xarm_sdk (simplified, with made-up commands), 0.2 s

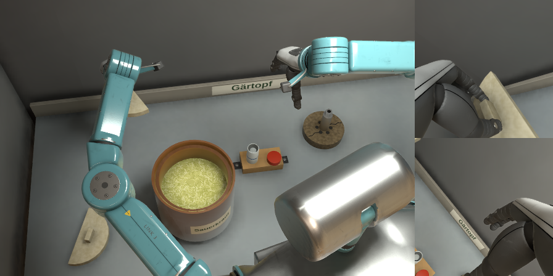R 504 -86 384, 0 0 -100, 100 0 0, 96, tips 15 -12 123, 21 106 124, 4 106 125. L 728 271 263, 0 -1 -100, -96 -27 0, 18, tips 15 -24 124, 15 -69 125, 6 -45 63. Base. Camera -110 312 1267, 52 -17 -84, -34 -94 -2
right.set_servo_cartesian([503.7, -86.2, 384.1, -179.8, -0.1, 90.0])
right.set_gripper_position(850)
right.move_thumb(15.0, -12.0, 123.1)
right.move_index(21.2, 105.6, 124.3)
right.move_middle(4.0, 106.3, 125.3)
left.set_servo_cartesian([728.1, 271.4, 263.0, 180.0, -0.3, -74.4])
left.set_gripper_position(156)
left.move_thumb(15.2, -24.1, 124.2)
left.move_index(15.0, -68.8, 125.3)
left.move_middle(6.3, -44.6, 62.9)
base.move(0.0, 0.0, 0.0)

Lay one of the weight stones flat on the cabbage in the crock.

right.set_servo_cartesian([500.6, -84.8, 385.9, -180.0, 0.0, 90.0])
left.set_servo_cartesian([725.4, 272.9, 266.7, 180.2, -0.4, -74.4])
left.set_gripper_position(18)
left.move_thumb(17.4, -49.4, 116.3)
left.move_index(18.6, -44.6, 117.2)
left.move_middle(6.3, -44.6, 62.8)
base.move(-28.1, 30.5, -4.6)
